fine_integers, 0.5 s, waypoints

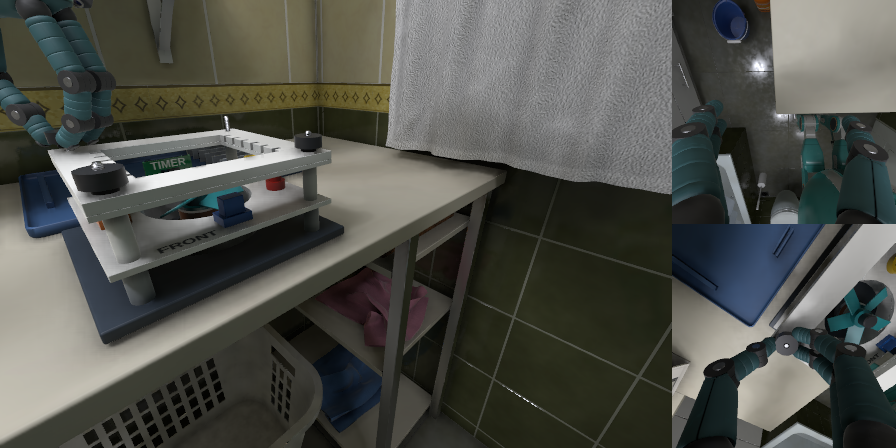R 546 -51 854, 2 -1 -100, -71 -71 -1, 16, tips 0 -16 145, 12 17 146, -12 17 146. L 383 268 904, 0 0 -100, 0 -100 0, 126, tips 0 75 145, 12 -74 147, -12 -74 147. Base. Head -40 26. Camera 160 -59 897, 69 -58 -44, -64 -77 0
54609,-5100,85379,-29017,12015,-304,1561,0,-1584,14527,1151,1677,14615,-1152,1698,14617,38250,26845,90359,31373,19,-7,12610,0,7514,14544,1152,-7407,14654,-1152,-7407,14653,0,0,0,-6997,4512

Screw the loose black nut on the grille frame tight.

54605,-5327,85367,-17520,25987,-254,13,0,-383,14027,1152,779,14317,-1152,759,14308,38243,26860,90355,31372,21,-7,12610,0,7515,14544,1152,-7408,14653,-1152,-7408,14653,-4,-3,-3,-7001,4512
